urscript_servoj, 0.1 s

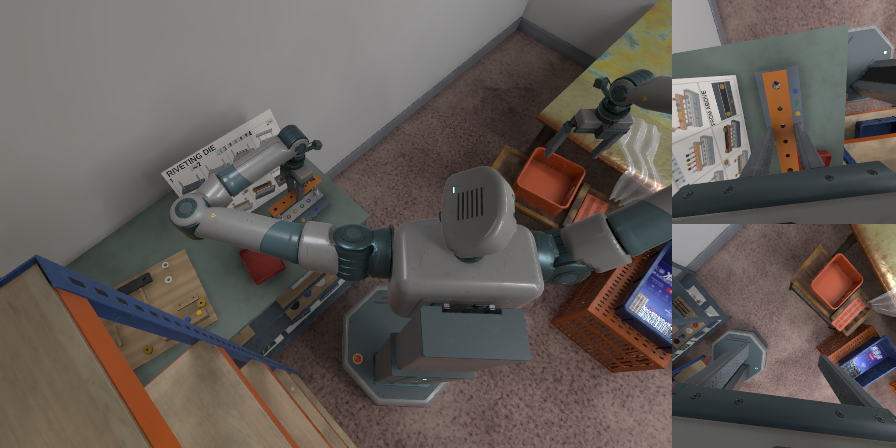R joints -13 137 4 121 -52 59 -153, 452 -414 314, 0 0 -100, 0 -100 0, 128. L joints 62 80 -63 132 87 -101 6, 386 440 152, -10 9 -99, -71 -71 0, 36. Torso joints 755. Base. Camera -232 246 1253, 42 4 -91, 4 -100 -3
servoj([-0.2246, 2.3959, 0.0680, 2.1104, -0.9109, 1.0226, -2.6650]) # right
rq_move(0) # right
servoj([1.0816, 1.3891, -1.0937, 2.2996, 1.5205, -1.7574, 0.1048]) # left
rq_move(184) # left
set_torso([0.755])
set_base([0.000, 0.000, 0.0000])

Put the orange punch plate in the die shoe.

servoj([1.0746, 1.3859, -1.0983, 2.2970, 1.5111, -1.7512, 0.1048]) # left
rq_move(255) # left
set_base([0.000, 0.000, 0.0002])
